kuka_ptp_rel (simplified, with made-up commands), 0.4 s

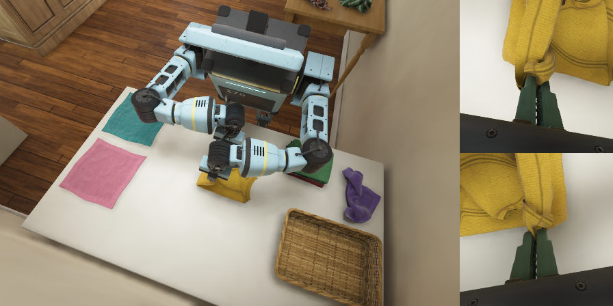R joints 121 13 -88 118 88 -99 105, 370 -14 141, 13 -11 -99, 0 -99 11, 4. L joints 119 12 -87 88 93 -87 -105, 504 -17 142, 0 -11 -99, 1 99 -11, 4. Torso joints 391. Base. Camera 806 105 969, -45 -10 -88, -31 95 5

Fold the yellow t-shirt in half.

R: PTP_REL {A1 0.00, A2 0.17, A3 0.03, A4 0.24, A5 -0.01, A6 0.02, A7 0.07}
R: GRIP(2.4)
L: PTP_REL {A1 0.04, A2 -0.15, A3 -0.01, A4 -0.03, A5 -0.01, A6 -0.04, A7 0.11}
L: GRIP(3.3)
SET_base({forward 0.8, left 37.7, turn_left 0.00})
